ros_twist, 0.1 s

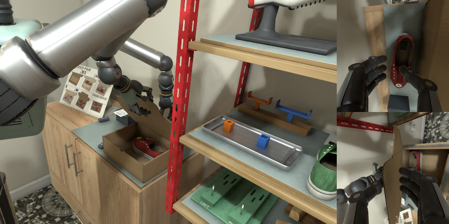R 474 95 348, 65 29 -70, -63 -30 -71, 28, tips 0 -24 145, 23 22 146, 0 22 146, -23 22 146. L 656 288 154, 13 4 -99, -94 -30 -13, 28, tips 0 24 145, 23 -22 146, 0 -22 146, -23 -22 147. Base. Camera 199 -739 755, 36 82 -44, 92 -38 6

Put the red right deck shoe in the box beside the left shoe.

right_twist: {linear: {x: 0.000, y: 0.000, z: 0.000}, angular: {x: 0.00, y: 0.00, z: 0.00}}
right_gripper: {position: 0.027}
right_thumb: {thumb_x: 0.000, thumb_y: 0.000, thumb_z: 0.000}
right_index: {index_x: 0.000, index_y: 0.000, index_z: 0.000}
right_middle: {middle_x: 0.000, middle_y: 0.000, middle_z: 0.000}
right_ring: {ring_x: 0.000, ring_y: 0.000, ring_z: 0.000}
left_twist: {linear: {x: -0.002, y: -0.015, z: -0.154}, angular: {x: 0.00, y: 0.00, z: 0.00}}
left_gripper: {position: 0.028}
left_thumb: {thumb_x: 0.000, thumb_y: 0.000, thumb_z: 0.000}
left_index: {index_x: 0.000, index_y: 0.000, index_z: 0.000}
left_middle: {middle_x: 0.000, middle_y: 0.000, middle_z: 0.000}
left_ring: {ring_x: 0.000, ring_y: 0.000, ring_z: 0.000}
cmd_vel: {linear: {x: 0.000, y: 0.000}, angular: {z: 0.00}}
